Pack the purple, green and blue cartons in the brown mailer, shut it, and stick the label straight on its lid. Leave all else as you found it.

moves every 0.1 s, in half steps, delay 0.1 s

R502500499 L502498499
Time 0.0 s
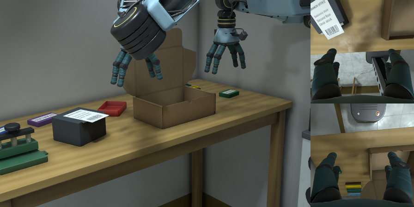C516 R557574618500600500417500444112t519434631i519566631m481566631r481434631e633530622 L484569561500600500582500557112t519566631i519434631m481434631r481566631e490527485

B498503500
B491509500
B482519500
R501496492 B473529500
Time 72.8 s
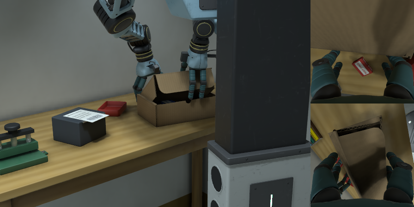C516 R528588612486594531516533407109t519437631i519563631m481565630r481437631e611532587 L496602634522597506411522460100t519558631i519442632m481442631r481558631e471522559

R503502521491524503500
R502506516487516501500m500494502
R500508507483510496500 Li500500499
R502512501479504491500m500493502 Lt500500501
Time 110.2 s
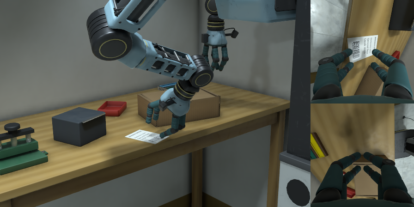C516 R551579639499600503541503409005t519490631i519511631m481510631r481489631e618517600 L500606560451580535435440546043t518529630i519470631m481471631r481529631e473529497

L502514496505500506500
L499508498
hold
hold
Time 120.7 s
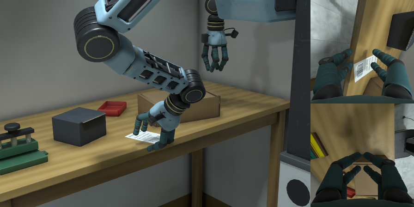C516 R551579639499600503541503409005t519490631i519511631m481510631r481489631e618517600 L491610545447577537437436544044t518531631i519471631m481470631r481529631e468528486

L499502506
L496500505
L495500504
L495500504
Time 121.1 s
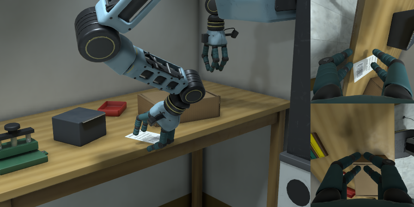C516 R551579639499600503541503409005t519490631i519511631m481510631r481489631e618517600 L491610546447577537437436544044t518531631i519471631m481469631r481529631e468528487

hold
Lm500502500
Lm500503500
Lm500504500
hold
Lm500505500
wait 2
L496498501m500506500
L496496501
L497496502
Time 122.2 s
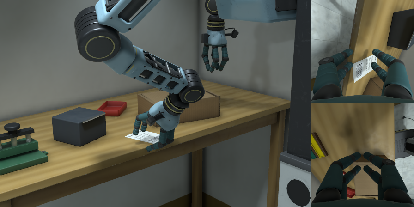C516 R551579639499600503541503409005t519490631i519511631m481510631r481489631e618517600 L491610547448577537437436544044t518531631i519471631m481468631r481529631e468528487

L495496504m500508499
L495496504
L495494504m500509499
Lm500510499
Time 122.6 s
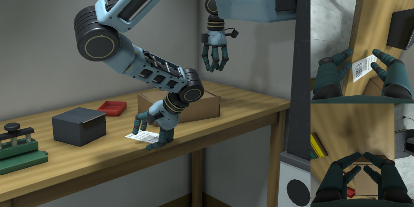C516 R551579638499600503541503409005t519490631i519511631m481510631r481489631e618517600 L491610547448577537437436544044t518531631i519471631m481466631r481529631e468528487

Lm500511498
Lm500512498
Lm500512498
Lm500512499
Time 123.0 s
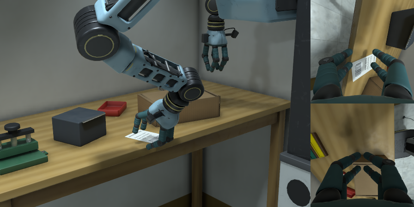C516 R551579638499600503541503409005t519490631i519511631m481510631r481489631e618517600 L491609547448577537437436545044t518531631i519471631m481468631r481529631e467527487

hold
Lm500512499
hold
Lm500513498
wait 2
L498502497499498498500
L500504493495498494500m500514498
L500506493489498486500
L496508495485498476500
L493510500480498470500m500508498
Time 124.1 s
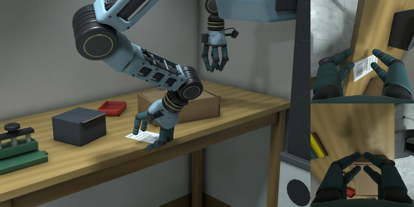C516 R551579639499600503541503409005t519490631i519511631m481510631r481489631e618517600 L491610546451580534435440546044t518531631i519471631m481474631r481529631e467527486

L491510504479500468500m500505499
L489506508486500478500m500502500
L488504511m500500501
L488502511m500498501
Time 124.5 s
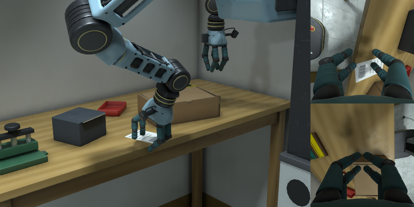C516 R551579638499600503541503409005t519490631i519511631m481510631r481489631e618517600 L491611546466591524426458552044t518530631i519471631m481478630r481529631e463523485

L488504511500498500500m500498501
L490504513m500499501
L491506512m500499501
Lm500499501
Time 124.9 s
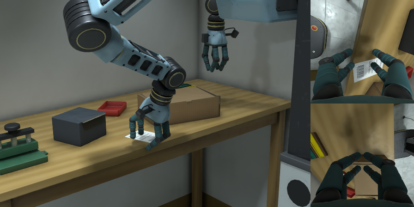C516 R551579638499600503541503409005t519490631i519511631m481510631r481489631e618517600 L489611547468592523425460553044t518530631i519471631m481473630r481529631e463522486

L494508509
Lm500501502
Lm500501502
hold
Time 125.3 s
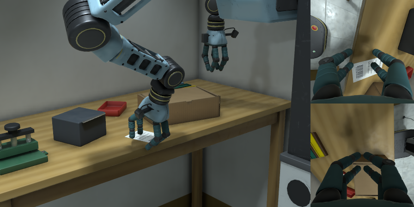C516 R551579638499600503541503409005t519490631i519511631m481510631r481489631e618517600 L489611548468592523425461553044t518531631i519471631m481470630r481529631e463522486

Lm500501502
hold
L498508507
L501504502m500501502
L506502495m500501502
L510502490m500501502
L512504486m500500502
L509506488
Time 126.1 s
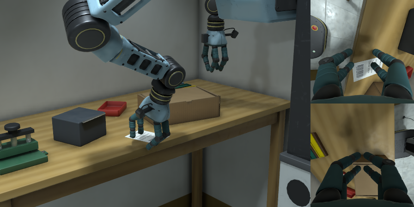C516 R551579639499600503541503409005t519490631i519511631m481510631r481489631e618517600 L490611547468592523425461553044t518531631i519471631m481472631r481529631e463522485

L506510491m500496501
hold
Lm500499498
L500500500
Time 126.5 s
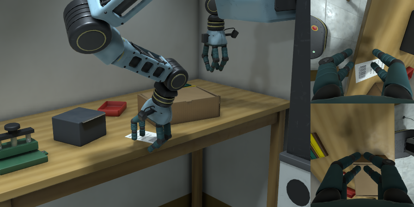C516 R551579639499600503541503409005t519490631i519511631m481510631r481489631e618517600 L491612546467592523425460552044t518531631i519471631m481470633r481529631e463523485

L498500501
hold
hold
hold
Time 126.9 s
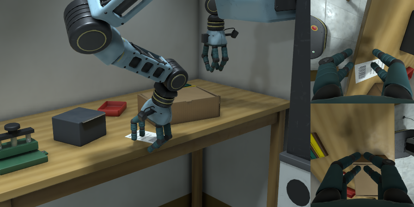C516 R551579639499600503541503409005t519490631i519511631m481510631r481489631e618517600 L490612546467591523425460552044t518531631i519471631m481470631r481529631e463523485

L498500501
L495500504
L495498506
L495498506
L495498506
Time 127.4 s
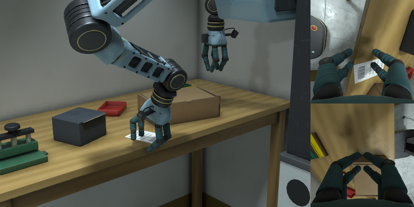C516 R551579639499600503541503409005t519490631i519511631m481510631r481489631e618517600 L490612547467591523425460552044t518531631i519471631m481469631r481529631e463523485

L495500506
L495500506m500503500
L495500506m500505500
L495498506m500507500
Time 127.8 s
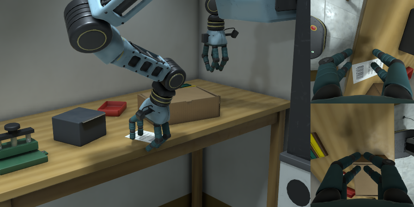C516 R551579638499600503541503409005t519490631i519511631m481510631r481489631e618517600 L489612548467592523425460552044t518530631i519471631m481466631r481529631e463523486

Lm500508500
L496498505m500510499
L496498505m500512499
Lm500513499
L496496505m500514498
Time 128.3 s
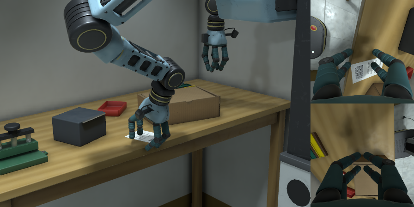C516 R551579638499600503541503409005t519490631i519511631m481510631r481489631e618517600 L489612548467592523425460553044t518531631i519471631m481463632r481529631e463523486

Lm500516498
Lm500517498
Lm500519497
Lm500520497
Lm500521497
Lm500522496
Lm500523496
L496496505m500524495e498494507
Lm500525495
Lm500526494
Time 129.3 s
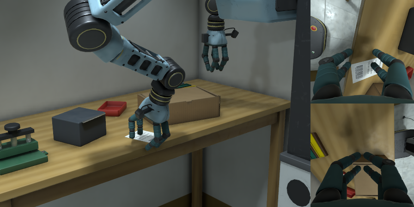C516 R551579638499600503541503409005t519490631i519511631m481510631r481489631e618517600 L489611548467592523425460553044t518530631i519471631m481464632r481529631e463522486

L495494506m500527494
Lm500527494
Lm500528493
L493494508m500528493
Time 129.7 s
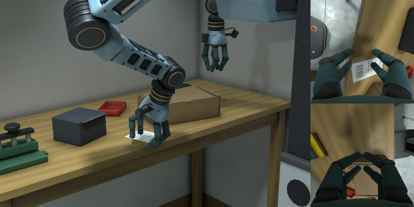C516 R551579638499600503541503409005t519490631i519511631m481510631r481489631e618517600 L489611548468592523425460553044t518531631i519471631m481468631r481529631e463522487

hold
hold
Lm500525493
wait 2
L491498504
L489498506m500526493
hold
L488498504
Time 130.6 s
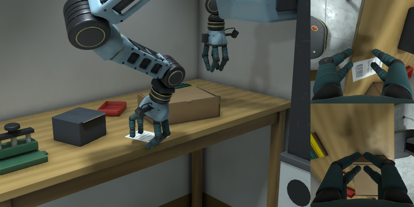C516 R551579638499600503541503409005t519490631i519511631m481510631r481489631e618517600 L489610548468592523425461554044t518531631i519471631m481469631r481529631e462521487

hold
L487498502
Lm500527493
hold
hold
L488498504m500528493
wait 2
L488498504m500528492
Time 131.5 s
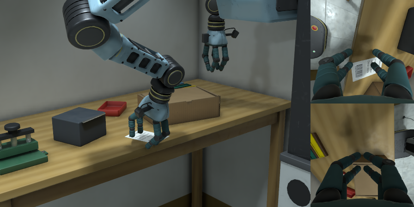C516 R551579639499600503541503409005t519490631i519511631m481510631r481489631e618517600 L489610548468592523425461553044t518531631i519471631m481469632r481529631e462521486

hold
Lm500529491
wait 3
L487496502
Lm500530490
hold
hold
L488496504
L487496502
Lm500530489
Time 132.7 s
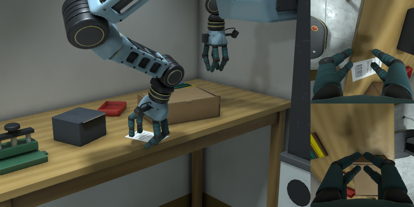C516 R551579638499600503541503409005t519490631i519511631m481510631r481489631e618517600 L489610548468592523425461553044t518531631i519471631m481469632r481529631e462521486

hold
Lm500531489
hold
Lm500490503
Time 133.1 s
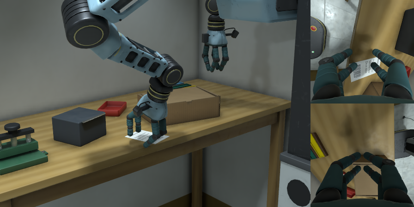C516 R551579639499600503541503409005t519490631i519511631m481510631r481489631e618517600 L487609548467592523425460553044t518530631i519470631m481488626r481529631e462521486

Lm500477508
Lm500476507
hold
L503498500m500493501
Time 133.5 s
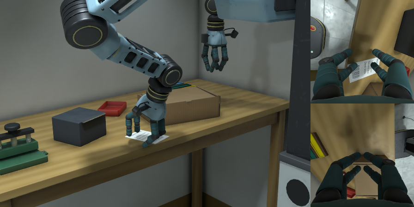C516 R551579639499600503541503409005t519490631i519511631m481510631r481489631e618517600 L487609548467591523425460552044t518530631i519470631m481477630r481529631e462521486

L513496508502500503500
L525494516505500506500m500498501
L534492522507500510500
L538492527508500511500
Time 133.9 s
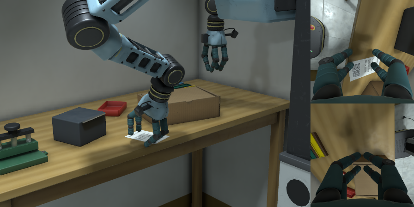C516 R550579639499600503541503409005t519490631i519511631m481510631r481489631e618517600 L489609550466591524425458552044t518530631i519470631m481471631r481529631e463522487

L539490528510500513500
L540490530510500513500
L539490528508500511500
L536492525508500511500
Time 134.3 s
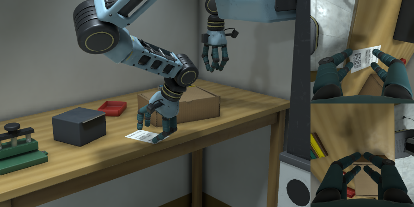C516 R551579639499600503541503409005t519490631i519511631m481510631r481489631e618517600 L495607555459587529429450549044t518530631i519470631m481470631r481529631e467525493

L529494518507500510500
L520496513507500510500
L511498504506500508500
L507500500506500508500
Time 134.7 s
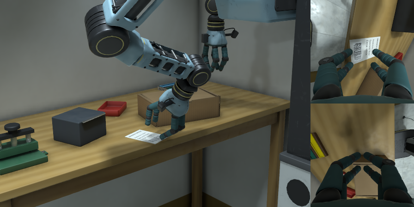C516 R551579639499600503541503409005t519490631i519511631m481510631r481489631e618517600 L500606559454583532432444547044t518530631i519470631m481470631r481529631e472528497

L502502496506500508500
L502502496506500508500
L502502496506500508500
L502502496506500508500
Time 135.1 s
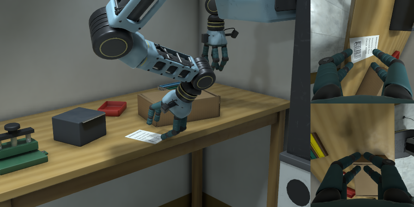C516 R551579639499600503541503409005t519490631i519511631m481510631r481489631e618517600 L501607559450579535435439545044t518530631i519470631m481470631r481529631e474529498

L500502497504500509500
L500502497505500506500
L500504497504500505500
L500504497502500503500
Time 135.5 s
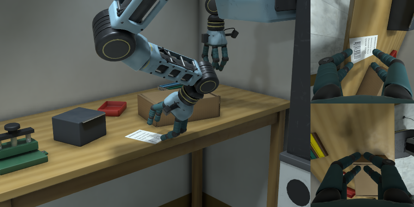C516 R551579639499600503541503409005t519490631i519511631m481510631r481489631e618517600 L501607559446576537438435543044t518530631i519470631m481470631r481529631e476530499

L499504498
L499504498
hold
L500504497
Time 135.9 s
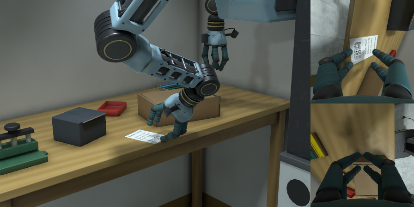C516 R551579639499600503541503409005t519490631i519511631m481510631r481489631e618517600 L501608559445574538439433542044t518530631i519470631m481470631r481529631e476531499

hold
hold
hold
L497502500
L494502502i500498500m500498500
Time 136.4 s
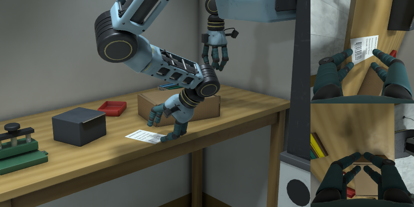C516 R551579639499600503541503409005t519490631i519511631m481510631r481489631e618517600 L501608559445575538439433542043t518530631i519471631m481471631r481529631e477531499

L492502503i500498501
L491502504
L491502504m500497500
L490502503i500497501
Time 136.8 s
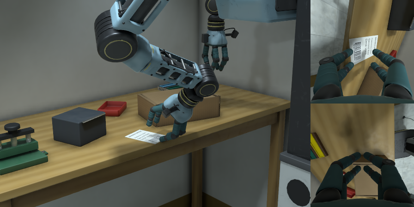C516 R551579639499600503541503409005t519490631i519511631m481510631r481489631e618517600 L500608560445575538439434542043t518530631i519472631m481471631r481529631e476531499

L488502504m500497501
L486502505i500497501m500497501
L486504505
L485504506
